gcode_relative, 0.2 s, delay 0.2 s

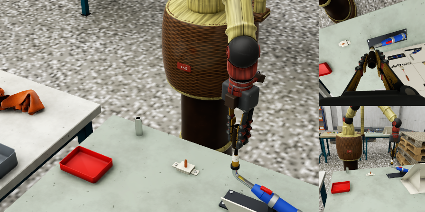R 601 430 258, 1 0 -100, 18 98 0, 24. Base. Camera 1687 933 1209, -67 -47 -58, -56 83 -3

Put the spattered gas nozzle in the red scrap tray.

G91 G1 X10.3 Y-44.8 Z8.0 A0.3 B0.3 C-7.4 S0.4
